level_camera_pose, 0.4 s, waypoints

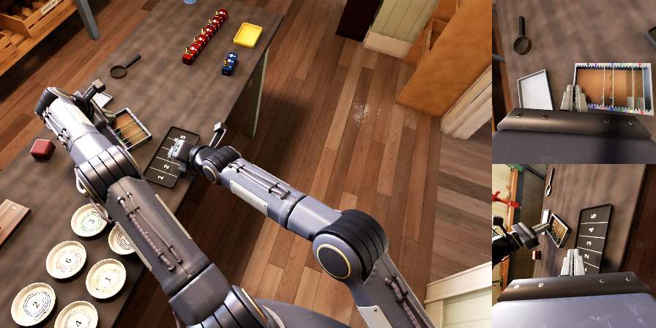R -138 744 479, -59 61 53, 72 69 0, 0. L -360 798 633, 22 81 54, 65 29 -70, 4. Camera 833, 6 86 52, 100 -7 0
R466686370441561553572569500000 L410699408522581554565529430004

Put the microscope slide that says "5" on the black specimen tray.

R466694375444558559565575487001 L410701408522581554565530430000
